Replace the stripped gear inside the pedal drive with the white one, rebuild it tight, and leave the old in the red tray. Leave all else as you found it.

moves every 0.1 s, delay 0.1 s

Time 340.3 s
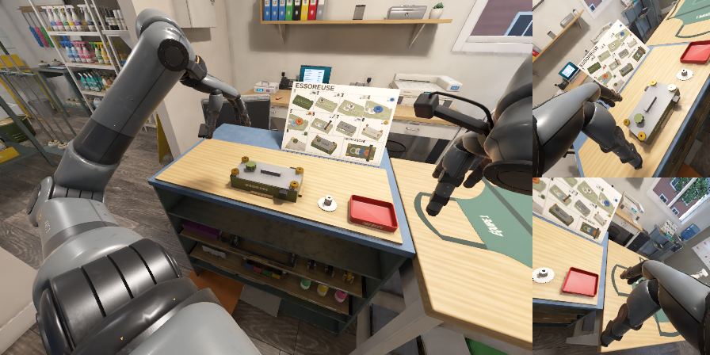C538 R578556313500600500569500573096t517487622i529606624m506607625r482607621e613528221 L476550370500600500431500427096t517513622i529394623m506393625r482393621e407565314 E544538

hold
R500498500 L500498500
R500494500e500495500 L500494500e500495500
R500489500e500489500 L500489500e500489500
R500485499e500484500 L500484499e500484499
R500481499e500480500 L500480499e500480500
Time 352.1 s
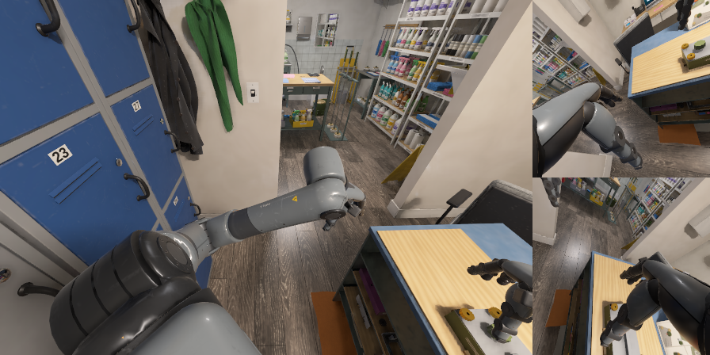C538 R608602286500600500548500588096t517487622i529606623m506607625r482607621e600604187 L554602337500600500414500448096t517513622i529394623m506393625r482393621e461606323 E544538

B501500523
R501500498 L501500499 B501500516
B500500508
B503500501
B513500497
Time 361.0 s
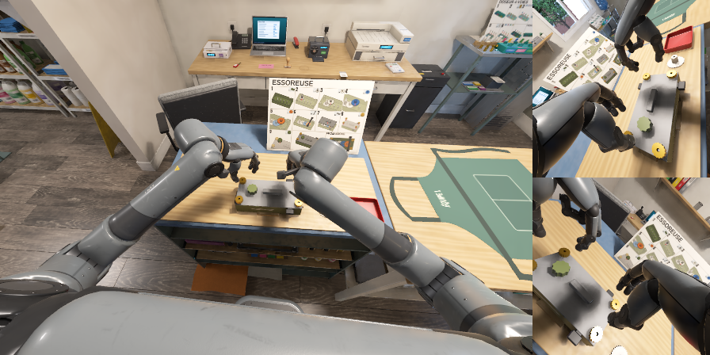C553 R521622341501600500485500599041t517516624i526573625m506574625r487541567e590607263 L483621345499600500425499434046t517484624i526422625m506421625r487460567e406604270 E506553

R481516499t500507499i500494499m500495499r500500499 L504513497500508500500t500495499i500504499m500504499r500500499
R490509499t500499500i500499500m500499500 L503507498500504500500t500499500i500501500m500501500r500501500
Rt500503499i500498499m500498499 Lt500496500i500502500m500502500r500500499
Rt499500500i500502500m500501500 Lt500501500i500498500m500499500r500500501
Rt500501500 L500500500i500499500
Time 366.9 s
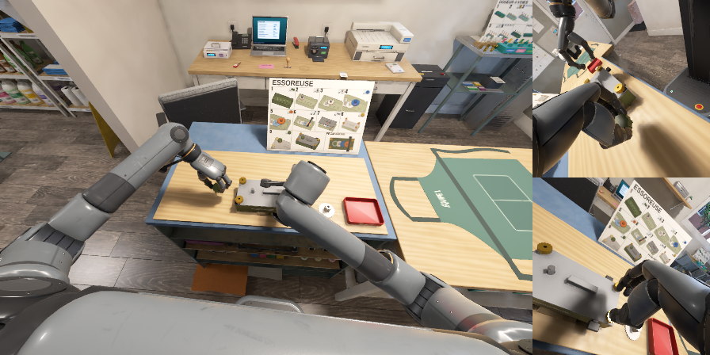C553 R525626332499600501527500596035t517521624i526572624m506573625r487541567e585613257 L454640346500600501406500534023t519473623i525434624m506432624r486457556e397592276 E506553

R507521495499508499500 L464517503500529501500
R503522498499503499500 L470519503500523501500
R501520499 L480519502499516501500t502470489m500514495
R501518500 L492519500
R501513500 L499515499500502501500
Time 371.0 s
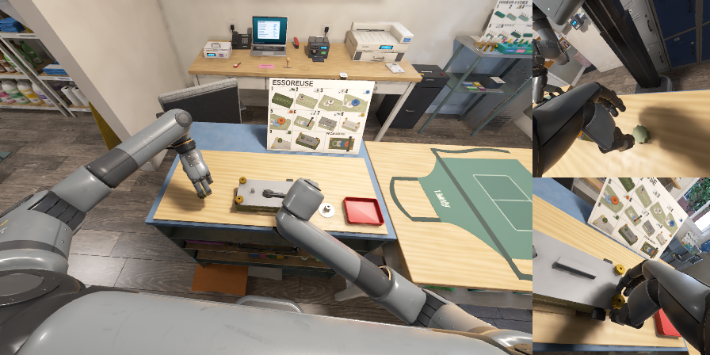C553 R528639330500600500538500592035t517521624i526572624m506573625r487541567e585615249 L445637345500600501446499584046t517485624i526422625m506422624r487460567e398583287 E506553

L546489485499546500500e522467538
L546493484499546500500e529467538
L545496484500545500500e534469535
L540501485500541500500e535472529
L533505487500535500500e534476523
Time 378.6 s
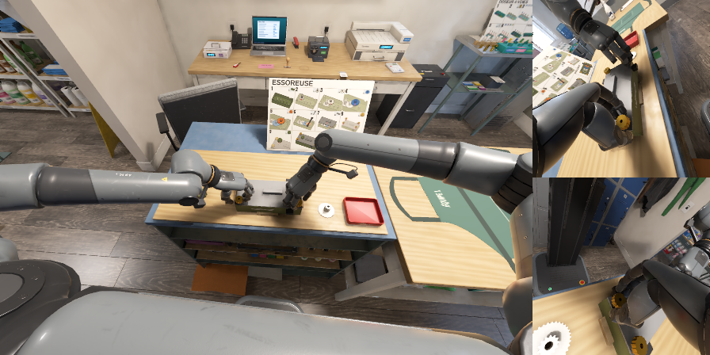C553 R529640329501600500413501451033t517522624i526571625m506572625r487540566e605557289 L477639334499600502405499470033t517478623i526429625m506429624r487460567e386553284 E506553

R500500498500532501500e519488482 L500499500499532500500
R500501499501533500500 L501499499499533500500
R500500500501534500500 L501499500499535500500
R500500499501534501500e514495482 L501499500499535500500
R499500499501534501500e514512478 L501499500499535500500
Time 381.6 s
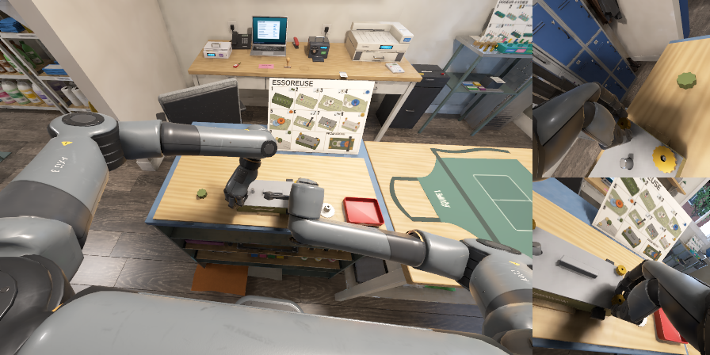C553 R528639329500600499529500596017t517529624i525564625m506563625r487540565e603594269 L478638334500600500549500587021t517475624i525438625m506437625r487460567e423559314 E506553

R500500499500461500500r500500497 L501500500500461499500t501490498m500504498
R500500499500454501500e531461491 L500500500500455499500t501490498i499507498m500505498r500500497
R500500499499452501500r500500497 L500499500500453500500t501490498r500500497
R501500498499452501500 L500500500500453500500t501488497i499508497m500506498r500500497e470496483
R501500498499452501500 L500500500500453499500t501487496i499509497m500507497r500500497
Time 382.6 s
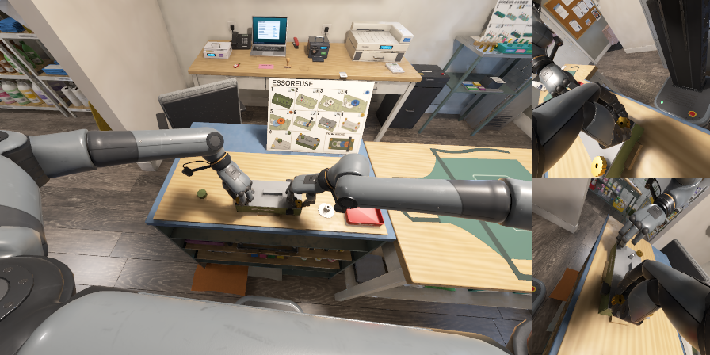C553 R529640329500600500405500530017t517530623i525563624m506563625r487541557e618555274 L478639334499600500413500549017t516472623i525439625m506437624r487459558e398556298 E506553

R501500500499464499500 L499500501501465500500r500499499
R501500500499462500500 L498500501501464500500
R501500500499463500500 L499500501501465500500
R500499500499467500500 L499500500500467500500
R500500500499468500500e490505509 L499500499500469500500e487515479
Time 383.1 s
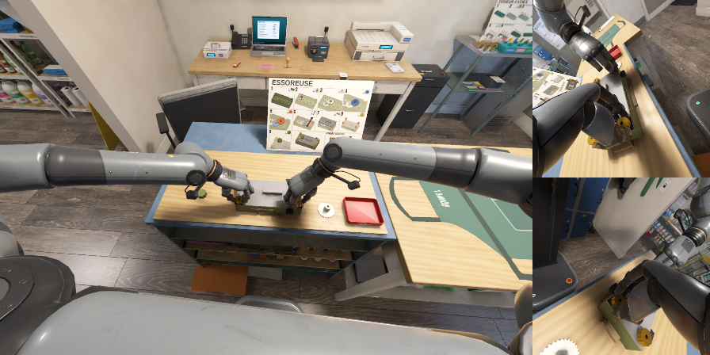C553 R529639329499600500407500464017t517530624i525563624m506563625r487542556e610555284 L478639334499600500401499483017t517471623i525438625m506437624r487458557e389549289 E506553

R500500500500467499500 L500500499501468500500
R500500500500464499500 L500500499501464500500
R501500500500459499500e470503522 L500500499501459500500
R501500501500455499500 L500500499501455501500
R500500501500454499500 L499500499501453501500
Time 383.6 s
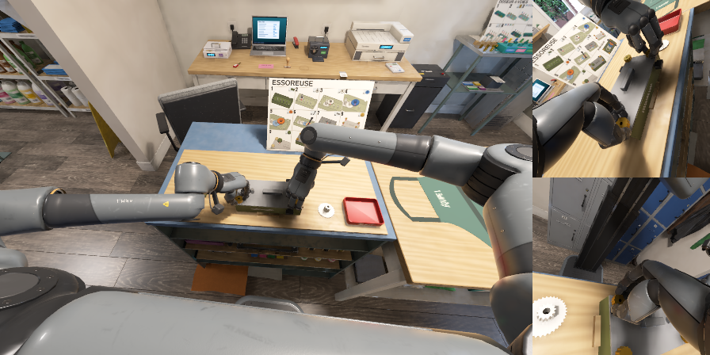C553 R529640329499600500453500412017t517530624i525563624m506563625r487542556e598559294 L478639334500600500436500423017t516471623i525439625m506436624r487458557e384562278 E506553

R500499501500453500500e468499517 L499500499501452501500
R500500501500453500500 L500500500501452501500t503488497i499510497m500508497r500499500
R500500500500456499500 L500500500501455501500e530542510
R500499500500463499500 L499500499500463502500
R500500500501474500500 L499500499500474502500
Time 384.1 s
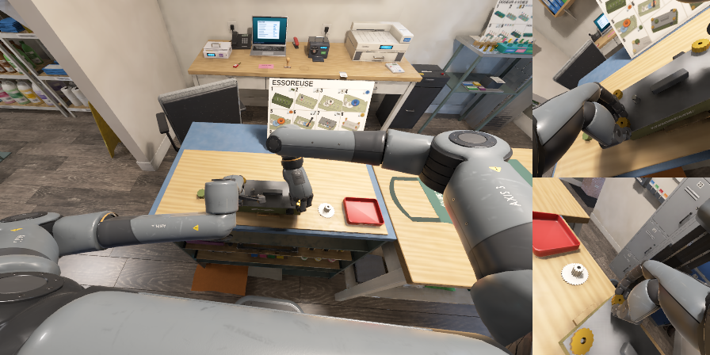C553 R529640330500600499537499407017t517529624i525563624m506562625r487542556e582559302 L478639334501600501518501402017t517472623i525439625m506437624r486457557e394586279 E506553

R500500499501488500500 L500500499500487502500
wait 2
Rt502514496i499493498m500492497r500501500 Lt500489497i499508497m500506498
Rt501506499i500497500m500497499 L499500498t500495499i500503499m500502499
R500500499500501500500t500499500i500501500m500501500r500499500 Lt500501500i500499500m500499500
R500500499500503500500t500499500i500501500r500499500 L499500499500503500500i500499500m500499500
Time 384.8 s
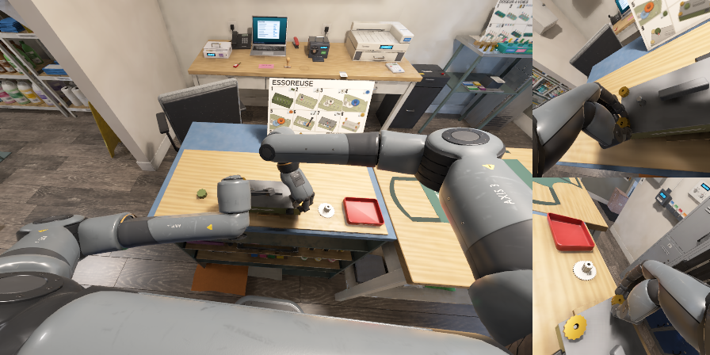C553 R529640329500600500552500415017t517529624i525563625m506562625r486543556e580559303 L478639334499600501534501406018t517472623i525439625m506437624r486457557e400592281 E506553

R500500500500513500500t500499500i500502500m500502500e503499499 L499500498500514500500t500502500i500499500m500499500
R500500500500526500500t500498500i500503500m500502500 L499500498500527501500t500502500i500498500m500498500
R500500501500539500500t500496500i500505500m500505500r500500501 L499500497500540501500t500505500i500496500m500495500
R501500501500549500500t500494500i501507500m500508500r500499505e524502490 L499500497500549500500i501491499m500493500r500502504e468452491
R501500500500553500500t500496499i500505500m500506499r500499507 L500500497499554499500t500503500i501491499m500495500r500503506
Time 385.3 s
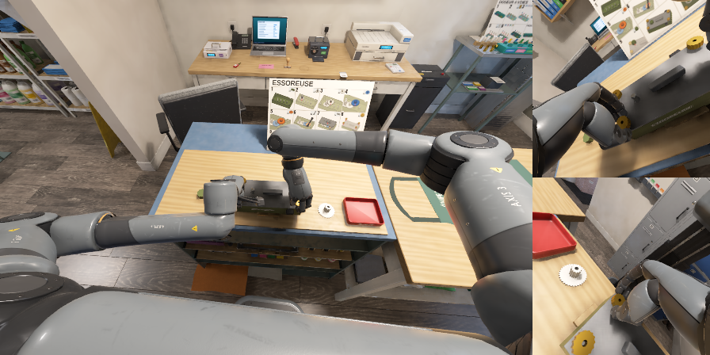C553 R529640330500600500517500401024t517525624i525567625m506566625r487542557e584560302 L477639334499600501497501400025t517475623i525434625m506434624r486457557e392583278 E506553

R502499499500553501500r500499507 L499499499499554499500i501494499r500502507
R501499499500548501500r500499505e535497479 L499498500500549499500i500499500r500501506
R501500499500542501500r500500503 L499499501501543499500i500502500r500500504
R500500499500538501500r500500502 L499499502501538499500
R499500498500534501500e524492481 L499499503500534500500r500500501
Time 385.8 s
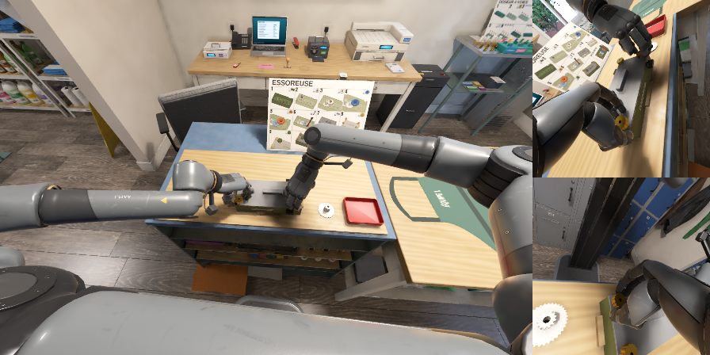C553 R529640330501600500430500428033t517522623i526572625m506572624r487540565e601559292 L477639333499600501417499444034t517478623i526427624m506429624r487460565e384558280 E506553

R499500498500532500500r500500501 L499499503500532500500
R500500499501532500500 L500499501500532500500
R500500499501532501500 L500499500500533500500
R500500499501532500500 L501499500499534500500
R500500499501533500500e512487486 L501499500499534500500
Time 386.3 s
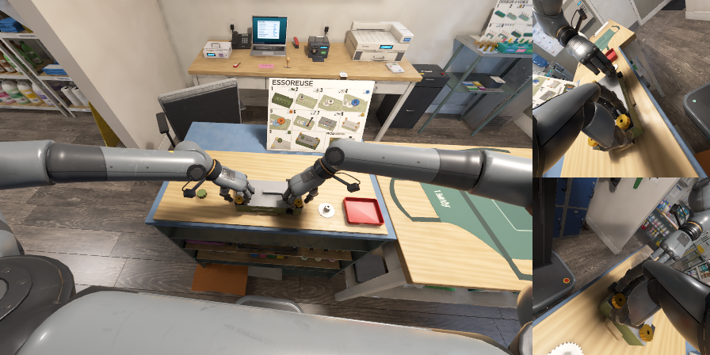C553 R529639329500600500401500484033t517522623i526572625m506572624r487540566e612554282 L477639334500600501400500503033t517478623i526428624m506429624r487460566e390549291 E506553

R500500500501533500500 L501499500500534500500
R499500499500532501500 L501499500500534500500
R498500497500532501500e512527477 L501500500499534500500
R499500498501535500500 L501500500500536501500
R500500499502539499500 L501499501500540501500
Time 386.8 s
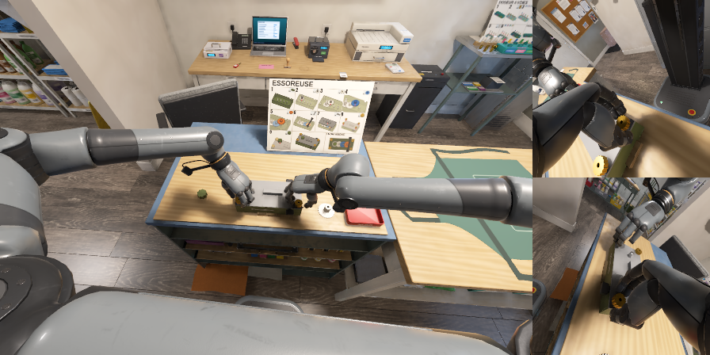C553 R529640328500600498411501545033t517522623i526572625m506572624r487540567e619556273 L478639334501600500422501562033t517478623i526428624m506429624r487460566e399555300 E506553

R499500499502544499500 L500499502500545501500e533507523
R499500500501550500500 L500500501500550501500
R499499501502554500500 L501500501500554501500e536502520
R499500501502555499500 L501500501500555501500
R499500501501549499500 L501500501500549501500
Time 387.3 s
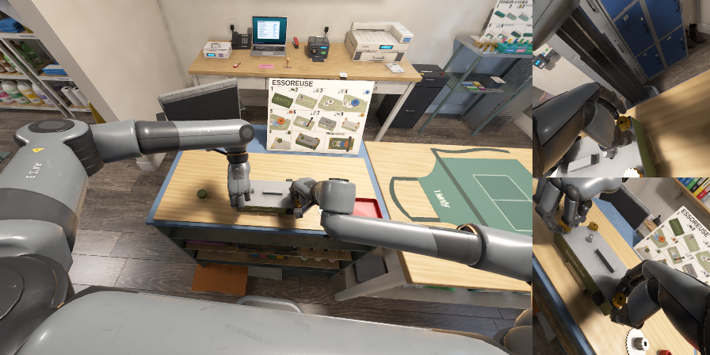C553 R528640328499600498477501597033t517522623i526572625m506572624r487540567e616579265 L478638334501600500498500600033t517478623i526428624m506429624r487460566e416559311 E506553

R499499502500539499500 L500500499500540501500e518496508
R499499502500525498500 L500499499501526500500
R499500500500511498500 L500499499501511500500
L500500499
hold
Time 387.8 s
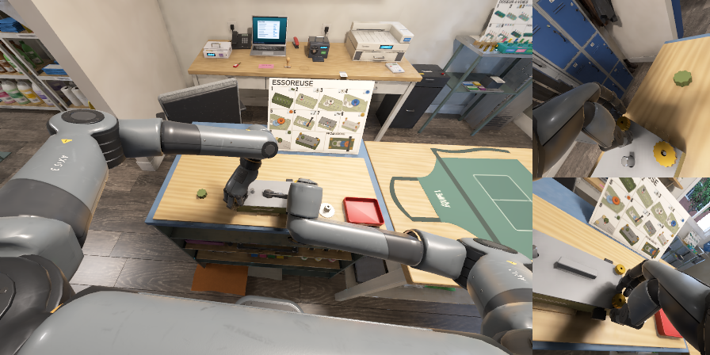C553 R528639329499600499538501593033t517522623i526572625m506572624r487540567e602594269 L478638334500600500556500583033t517478623i526428624m506429624r487460566e424557314 E506553

Ri500499500 Li500499500
Rt500504500i500495500m500495500 Lt499496500i500504500m500504500
R500500500501499500500
Ri500495500 L500500499500499500500m500504500
R501500500t500503500i499495500m500495500 Lt500497500i500503500m500505500
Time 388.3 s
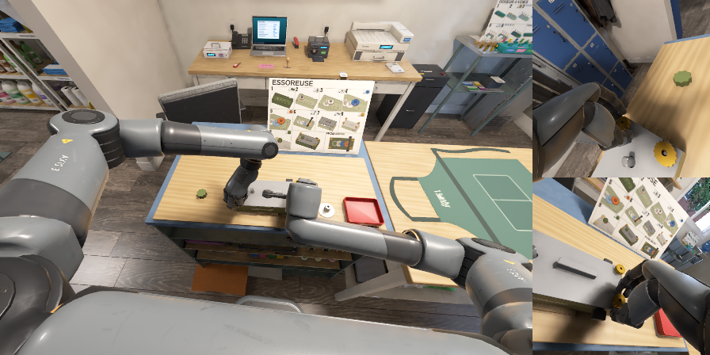C553 R528639329500600500537500593027t517524623i525568625m506568624r487540567e602594269 L478638334500600500556500583028t517476623i526431624m506432624r487460566e424558314 E506553

R501499500500499500500t500503500i499495500m500495500 Lt500497500i500503500
Ri499494500 L500499500500499500500t500497500i500503500m500505500
R500500500t500503500i500499499m500495500 Lt500501500i500503500m500505500
R499500500500499500500t500502500i500497499m500499500 Lt500502500i500503500m500499500
R499500499500492500500t501508498i500495498m500497498r500500498 L499500500500493500500i500503500m500499499
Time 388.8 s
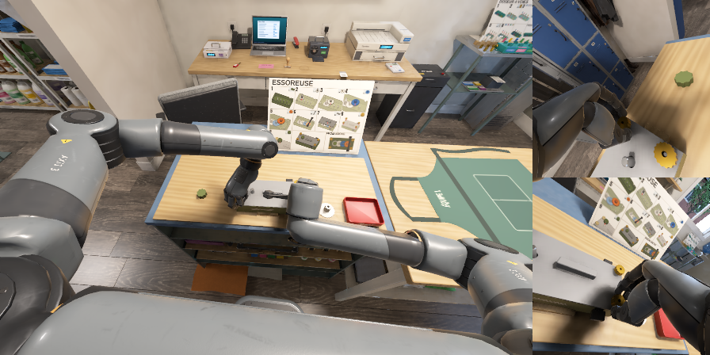C553 R528639329500600500536500593020t517526623i525564625m506563625r487540567e603594269 L478638334500600500555500584021t516473623i525435624m506437625r487460566e424558314 E506553

R500500499500482500500t501513497i499492498m500495497r500500497e516484497 L500500500500482500500i500504500
R500500499500470500500t501510498m500495498 L500500500500470500500t501497500i500500499m500503500
R500500499500460500500r500500497 L500500500500459500500t501490498i500502499m500506499r500500498
R500500498499454500500t501510497r500500497e529462491 L500500500500454500500t501485496i500505498m500508497r500500497e476499489
R500500498499452500500t501512497i499492498m500495498 L500500500500453499500t501485496i499506499m500508497
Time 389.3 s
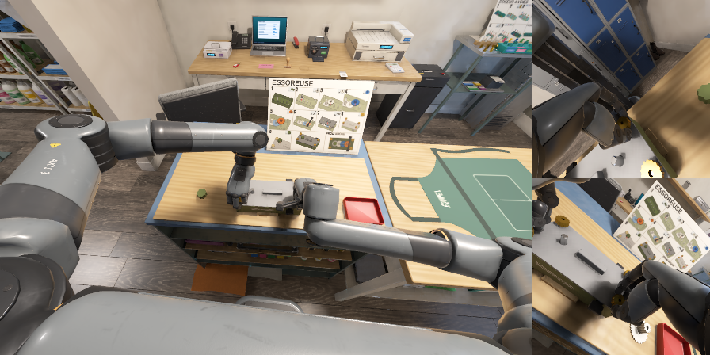C553 R528639329500600500494500600018t517528623i525563625m506562624r487540563e612584266 L478638334499600500514500599020t517473623i525437624m506437625r487460566e418559312 E506553

R500500498499452501500t501513496i499491497m500493497r500500497 L500500500500453499500i499507499m500508497r500500497
R500500498499452501500e510454511 L499499499500453499500r500500497e469493480
R501500498499456501500r500501497 L499499499500456499500i499507498
R501500499499463501500 L499500500500462499500m500508497r500500497
R501500499499467501500 L500500500500467499500
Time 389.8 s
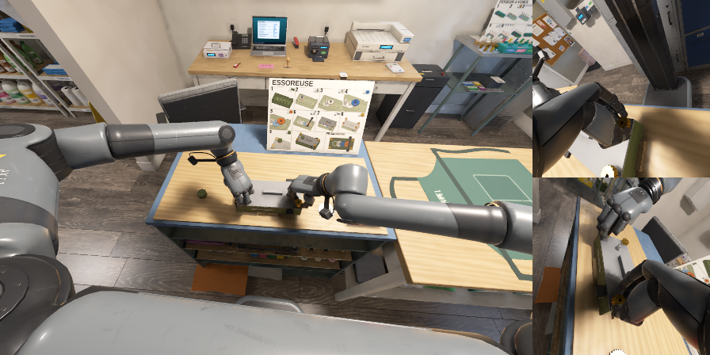C553 R528640329500600500418500557017t517529623i525563625m506563624r487541559e620561270 L478638334500600500432500574017t517471623i525437625m506437625r487460561e402556302 E506553

R501500499499468500500r500501498 L500500499500468500500
R501500499500468500500 L500500499501468500500r500499498e483488483
R501500499499466500500 L499500500501467500500
R501499499499463500500 L499500500501464500500
R501499499499463500500 L499500500501464500500r500499499
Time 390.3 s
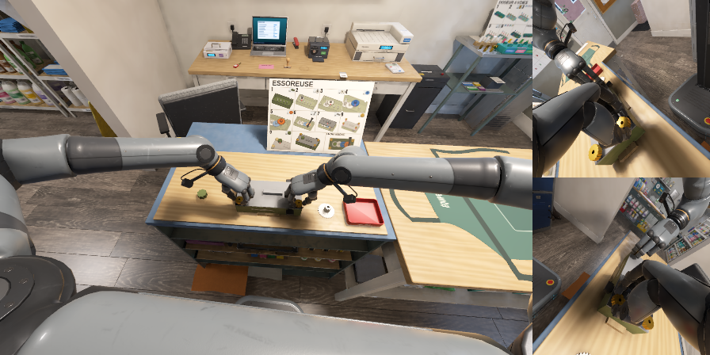C553 R529640329500600500400500499017t517529623i525563625m506563624r486542557e614551281 L478639334500600500402500519017t517471623i525437624m506437625r487459558e392552293 E506553

R500499499499466500500 L499500499500467500500
R500499499500468499500 L500500499500469500500
R500499499500468499500 L500500498501469500500e488524478
R501499500500465499500t500507498i500493498m500495498r500501500e476503520 L500500498501466500500
R501499500500460500500 L500500498501460500500
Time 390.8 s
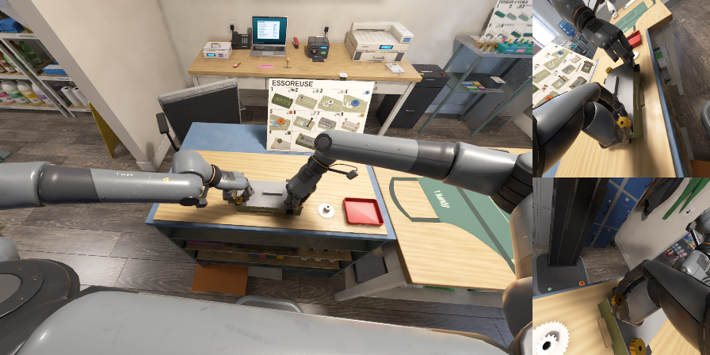C553 R529640329499600500422499438017t517529623i525563624m506563624r486542556e604558290 L478639334499600500410499456017t517471623i525437624m506437625r487458557e385554283 E506553

R501499500500456500500 L500500499501455500500
R501499501500453499500t500510498e467501519 L501500499501453501500
R501499501500453499500t501511497i499493498m500494497 L501500499501452501500
R500499501500453499500t501512497i499492498e471497514 L501500499501452501500e524544507
R500499500500455500500t501513497m500493497 L501500499500454501500
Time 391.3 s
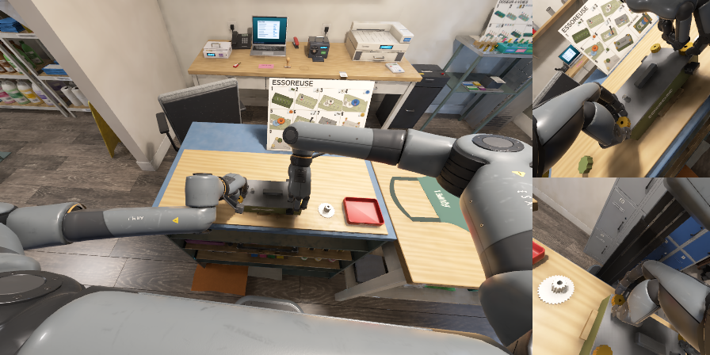C553 R529639329499600499495499400018t517528623i525563624m506563624r486543556e587559300 L478638334500600500474500403017t517471623i525437624m506437625r487458557e388575277 E506553

R500499500500462500500 L500500500500462501500
R500499499501473499500 L500499499500472501500
R500499499501486499500 L500499499500486502500
R500499500500496500500 L500500499500496501500
hold
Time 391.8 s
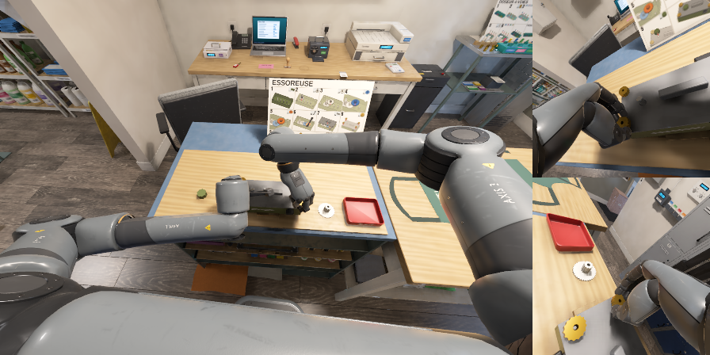C553 R529640329500600499553499415017t517528623i525562625m506562624r486543556e579558304 L478639334500600501534501406017t517471623i525437624m506437625r487458557e400592280 E506553

R500499499
Rt501509498i500495499m500496499 Lt501492498i500505499m500505498
Rt500502500i500499500m500499500 L500500500500501501500t500498500i500501500m500501500
R500499499500501500500t500499500i500501500m500501500 Lt500501500i500499500m500499500
Rt500499500i500501500m500502500 L500500499500501500500t500501500i500498500m500498500
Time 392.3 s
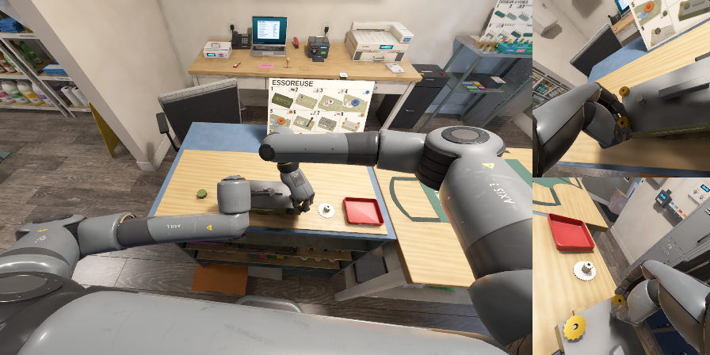C553 R529639329500600499553499415019t517527624i525563625m506562624r486543556e579558304 L478639334499600501534501406019t517472623i525437625m506437625r487458557e400592281 E506553

R500500500500505500500t500499500i500502500e500497500 L500500499500505500500t500501500i500498500m500498500e494493501
R500500500500516500500t500498500i500503500m500503500 L499500499500516500500t500502500i500497500m500497500
R500500500500528500500t500494500i501508500m500507500r500499502 L499500499500528500500t500505500i501494500m500493500r500501502
R500500500500541500500t500495500r500499505 L500500498500541499500t500505500r500501505
R501500501500551500500t500497500i500505500m500505500r500499505e527502488 L500500497499551499500t500503500r500502506
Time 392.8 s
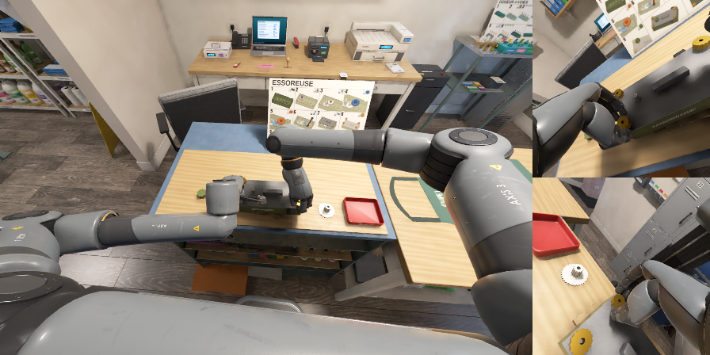C553 R529639329500600500523500403029t517523624i525569625m506568624r486543557e582558303 L478639334499600501503501400028t517476623i526431625m506431625r487459558e395585280 E506553

R502500500500554501500t500501500r500499505 L499499497500555500500r500501506
R502500500500552501500t500501500r500499505e536497480 L499499499500553499500r500500505e484450501
R501500499500547501500r500499504 L499498501499547499500
R501500498500541500500r500499503 L499498502500541499500r500500502
R500500498500537500500r500499502e527493480 L499498502500537498500
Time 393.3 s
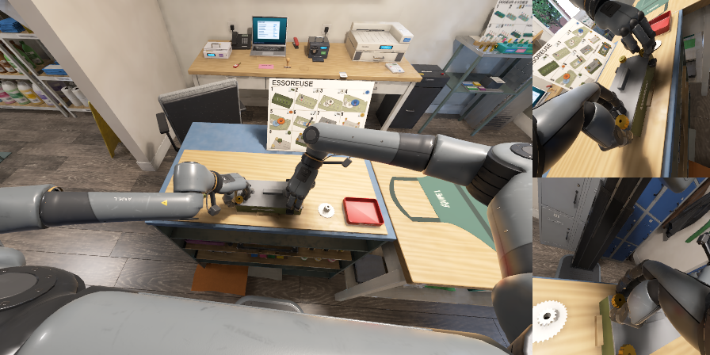C553 R529640329500600500433500425033t517522624i526572625m506571624r487541565e598558294 L477639333498600501420499440033t517478623i526429625m506428625r487459566e384561279 E506553

R499500499500534501500 L499499502500533499500
R499500499500532501500 L500499502500531500500
R500500499501531500500 L500499501499532500500
R500500499501532500500e516486484 L501498501499533500500
R500500499501532500500 L502498500499533500500
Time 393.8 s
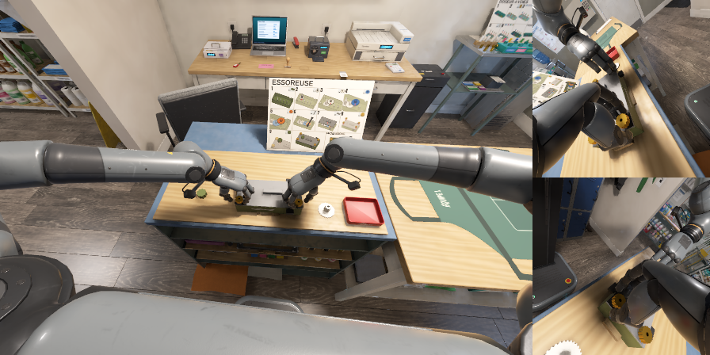C553 R529639329501600499402500480033t517522624i526572625m506571624r487540567e611554284 L477639334499600501400499500033t517478623i526429625m506428625r487460567e389548289 E506553

R500500499501532500500 L501499500499533499500
R500501499501531500500 L501499499499533499500
R499500499501530501500 L501499500500532500500
R498500498500530501500e513527477 L501500501500531501500
R498500498500534500500 L501500500500534501500
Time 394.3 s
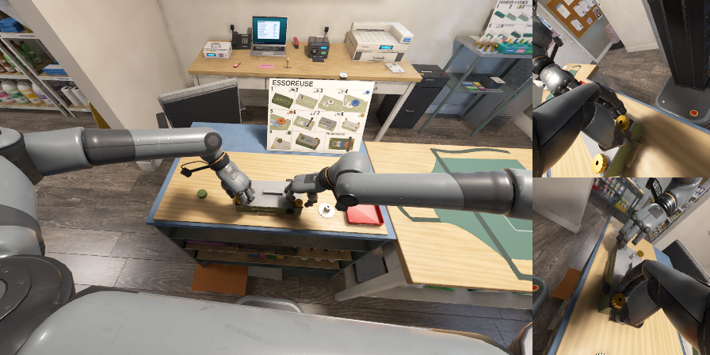C553 R529639329500600499408501539033t517522624i526572625m506571624r487540567e617550276 L477639334501600501418500558033t517478623i526429625m506428625r487460567e397554298 E506553

R501501499501539500500 L501499501500539500500
R500500500502544500500 L501499501499545500500e531506522
R499500500502550499500 L501500502500550501500
R499500500502554499500 L501500502500553501500
R499500501501555499500 L501500500500554501500e534500517
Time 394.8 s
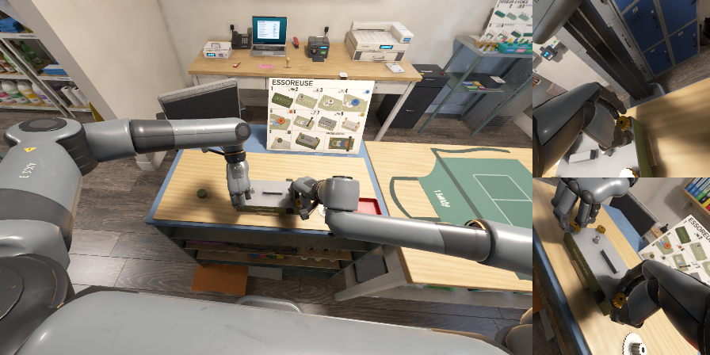C553 R528639328500600499467501594033t517522624i526572625m506571624r487540567e618573266 L477638334501600500488500599033t517478623i526429625m506428625r487460567e412558309 E506553

R499500501501549499500 L502499500501549501500
R499499502501540499500e467531513 L501499499501540501500
R499499501500526498500 L500500498500526501500
R499500500500511498500
hold
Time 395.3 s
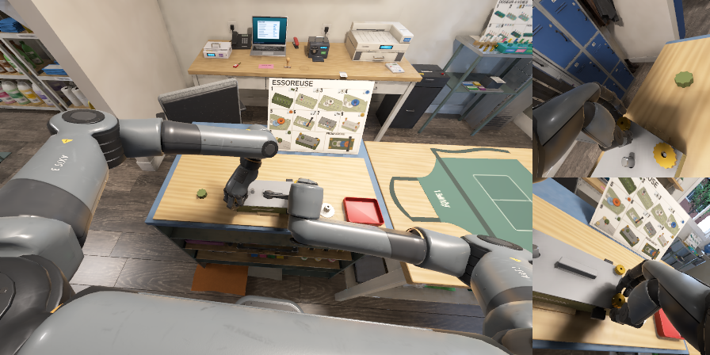C553 R528639329500600499537501593033t517522624i526572625m506571624r487540567e603592270 L478638334500600500556500583033t517478623i526429625m506428625r487460567e424558315 E506553

L501500500500500500500
hold
Rt500501500i500498500 Lm500501500
R500499501t500505500i499493500m500495500 Lt500496500i500505500m500506500
R501499501500499500500 L499499499
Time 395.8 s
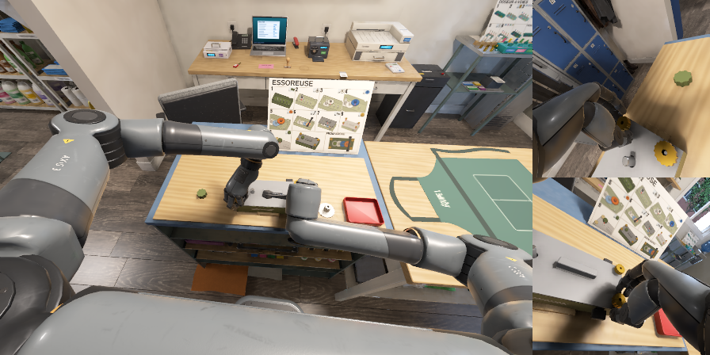C553 R528639329500600500538500593032t517522624i526571625m506571624r487540567e602593270 L478638334500600500556500583032t517478623i526429625m506429625r487460567e424558315 E506553

R501500501t500505500i499493499 L499499499501499500500t500496500m500506499
Rt500504500i499493499m500495500 Lt500497500i500505500m500506499
R500500500500499500500t500504500i499494500m500495500 Lt500497500i500505500m500505500
Rt500499500i500499500m500495500 L500500500500499500500t500501500i500505500m500504500
Ri500501500m500495500 Li500505500m500499500
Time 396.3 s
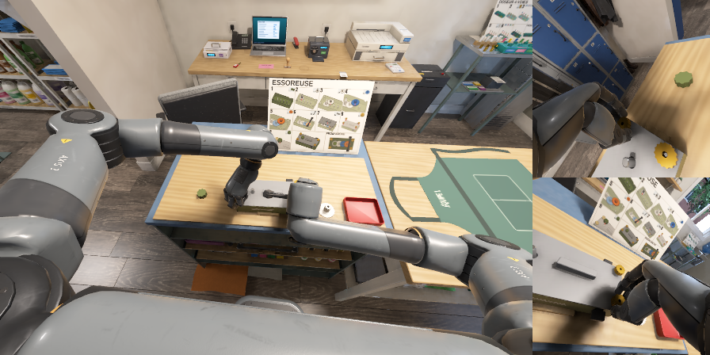C553 R528639329500600500536500593020t517527624i525563625m506563625r487540567e603592270 L478638334500600501555500583021t517474624i525436625m506437625r487460567e424557315 E506553

R500500500500499500500t500504499i500496499m500499500 Lt500496499i500502499m500502499
R500500500500492500500t501510498i499492498m500497498r500500499 L501500500500493500500t501489498i500504498m500505498r500500498
R500500499500482500500t501514497i499491498m500496498r500500497 L501500500500482500500t501485497i500506498m500507498r500500497
R500500499500470500500m500495498e525476492 L500500500500470500500t501489498i500506498m500506498
R500500498499459501500t501513497m500495498r500500497 L500500500500459500500t501491498r500500497e481498492
